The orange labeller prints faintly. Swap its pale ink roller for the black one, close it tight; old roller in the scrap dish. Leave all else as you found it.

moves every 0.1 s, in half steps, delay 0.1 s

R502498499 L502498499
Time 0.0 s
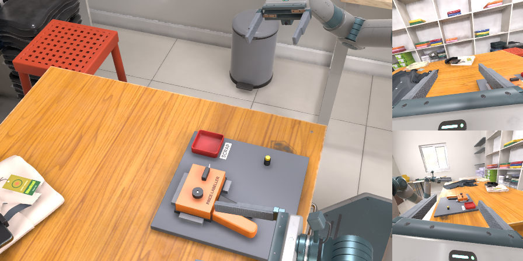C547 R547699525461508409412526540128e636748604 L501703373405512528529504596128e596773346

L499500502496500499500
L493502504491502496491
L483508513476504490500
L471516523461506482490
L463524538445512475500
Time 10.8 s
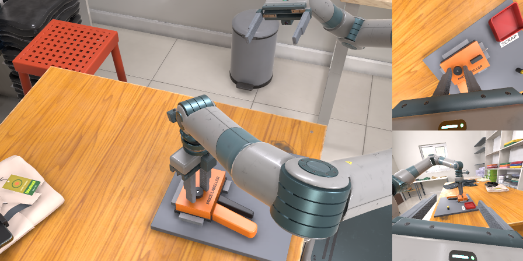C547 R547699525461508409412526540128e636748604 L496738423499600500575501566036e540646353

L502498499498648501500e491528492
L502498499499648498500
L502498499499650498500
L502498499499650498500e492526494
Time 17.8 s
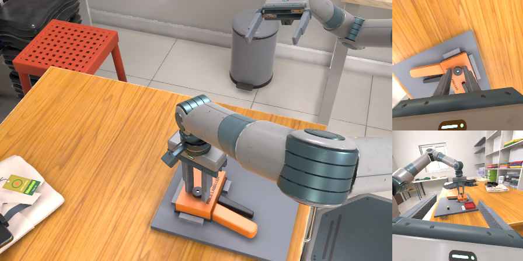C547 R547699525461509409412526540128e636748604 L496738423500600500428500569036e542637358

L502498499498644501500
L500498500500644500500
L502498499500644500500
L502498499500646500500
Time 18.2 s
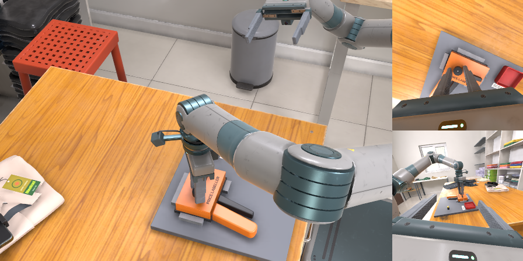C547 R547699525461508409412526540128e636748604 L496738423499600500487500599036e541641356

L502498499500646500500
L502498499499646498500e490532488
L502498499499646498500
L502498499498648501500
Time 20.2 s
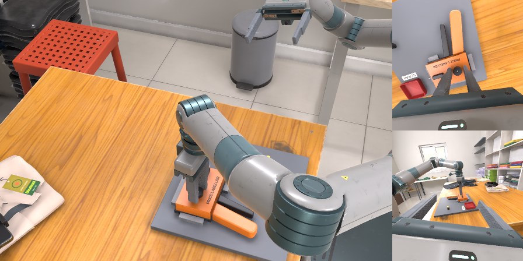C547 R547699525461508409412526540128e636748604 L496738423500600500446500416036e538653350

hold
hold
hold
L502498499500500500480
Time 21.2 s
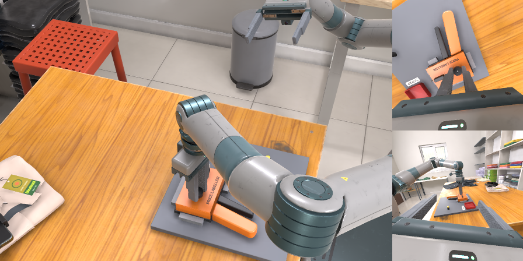C547 R547699525461508409412526540128e636748604 L496738423500600500442500419026e538653350

L502498499500382500500
L502498499500364500500
L502498499500356500500e501480512
L502498499501354502500
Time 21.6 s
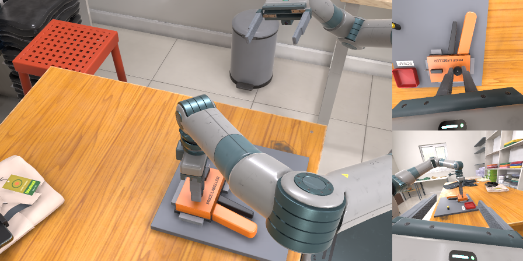C547 R547699525461508409412526540128e636748604 L496738423500600500488500401026e539651351

L502498499501352502500
L502498499501352502500e502476514
L502498499501352502500
L502498499502352501500
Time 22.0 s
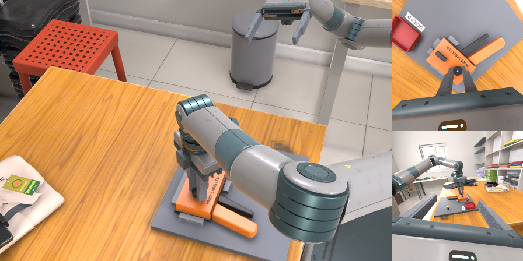C547 R547699525461508409412526540128e636748604 L496738423500600499561500421026e539647353

L502498499502352501500
L502498499501352502500e503476516
L502498499501352502500
L502498499501352502500
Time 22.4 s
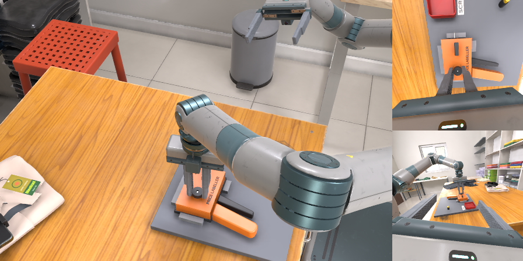C547 R547699525461508409412526540128e636748604 L496738423500600500599500488026e540643355

L502498499501352502500
L502498499501352502500
L502498499500352500500
L502498499500352500500
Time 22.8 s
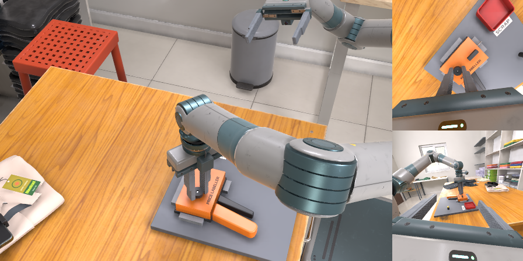C547 R547699525461508409412526540128e636748604 L496738423500600500579500561026e542638358

L502498499500352500500e505460538
L502498499500352500500
L502498501500352500500
L502498501500352500500
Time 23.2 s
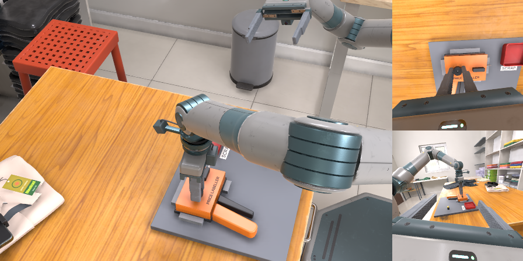C547 R547699525461508409412526540128e636748604 L496738423500600500512500599026e543631363

L502498501500354500500e509456552
L502498499501356502500e506472536
L502498499501358502500e501488518
L502498499501360502500e498496509
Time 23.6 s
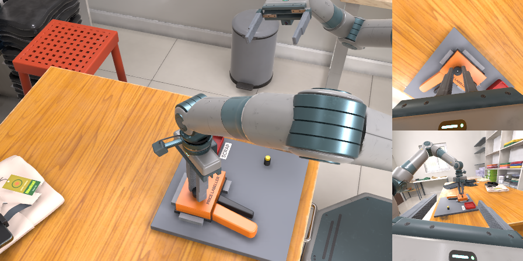C547 R547699525461508409412526540128e636748604 L496738423500600500432500573026e545624370

L502498499501360502500e497500505
L502498501501360502500
L502498501501384502500
L502498501501424502500
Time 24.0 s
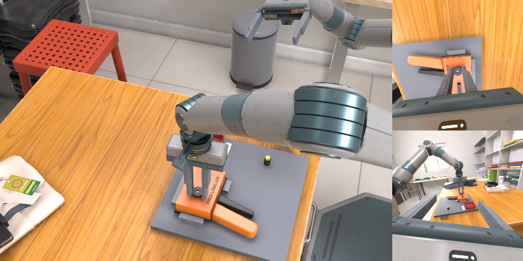C547 R547699525461508409412526540128e636748604 L496738423500600500401500517026e545623371

hold
hold
hold
hold
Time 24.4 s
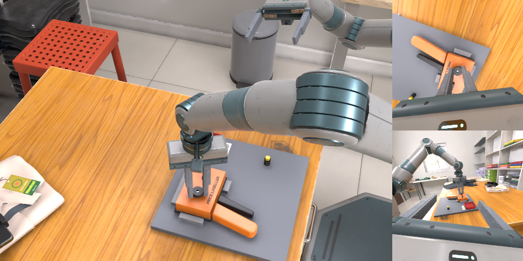C547 R547699525461508409412526540128e636748604 L496738423500600500401500484025e546620374

L502498499500500500510
hold
hold
hold
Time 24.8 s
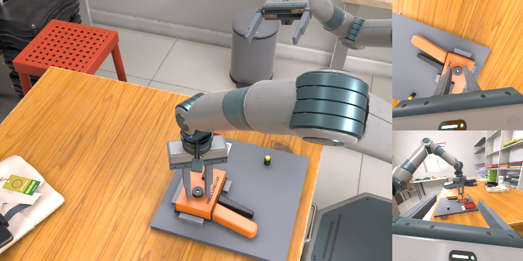C547 R547699525461508409412526540128e636748604 L497738423500600500401500484035e546620374

hold
L502500499500528500500e487534464
L502500501500570500500e475580420
L502500499500610500500e469604401
L499498496500632500500
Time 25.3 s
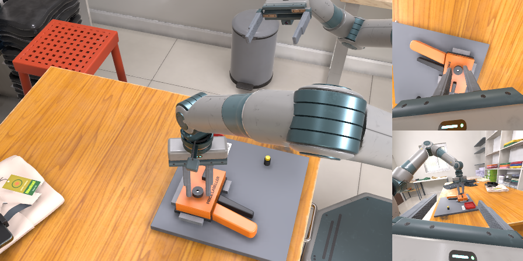C547 R547699525460508409412526540128e636748604 L497738423500600500401500512035e544628366

L498496494501640502500e481572443
L499496498501644502500
L502498499500644500500
L502498499500644500500
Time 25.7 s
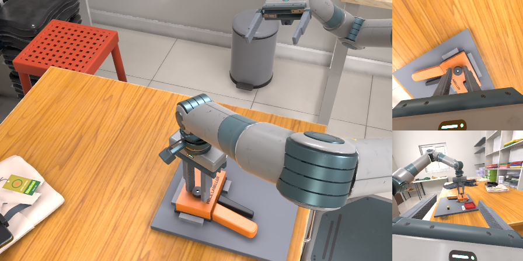C547 R547699525460508409412526540128e636748604 L496738423500600500429500570035e542636359

L500498500500644500500
L502498499500644500500
L502498499500646500500
L502498499500646500500
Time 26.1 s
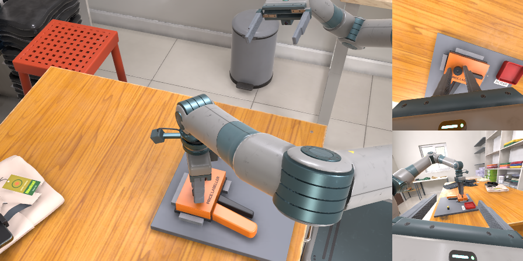C547 R547699525461508409412526540128e636748604 L496738423500600500507500600035e541642355

L502498499500648500500e490532488
L502500499500648500500
L502498499498648501500
L502498499498648501500e491530492
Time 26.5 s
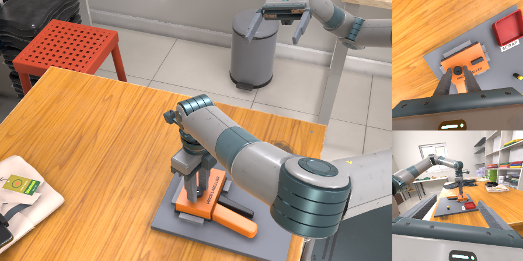C547 R547699525461508409412526540128e636748604 L496738423500600500568500573035e540645353

L502498499498648501500
L502498499500646500500
L502498499499646498500e492526494
L502498499499646498500
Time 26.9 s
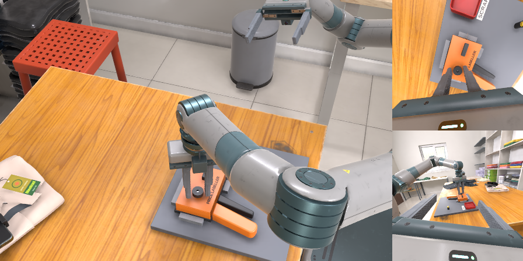C547 R547699525461508409412526540128e636748604 L496738423499600500600501494035e539650351

L502498501500648500500
L502498499500648500500e497502503
L502498499500648500500
L502498499498648501500
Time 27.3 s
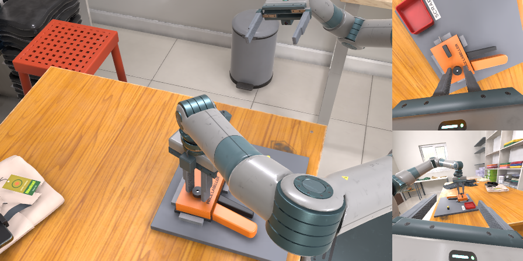C547 R547699525461509409412526540128e636748604 L496738423500600500566500425035e539652350

L502498499498648501500
L502498499498648501500e496498507
L502498499500648500500
L502498501499648498500
